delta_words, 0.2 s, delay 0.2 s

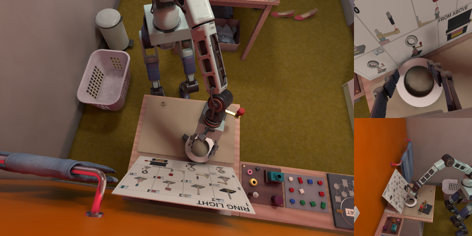R 87 787 138, -16 88 -44, -95 -1 32, 77. Base. Camera 1648, -2 94 35, 100 2 0

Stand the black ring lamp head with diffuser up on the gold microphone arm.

R right 30 up 8 near 21 tipnear 4 cw 17 tipleft 2 close 34 B500500500
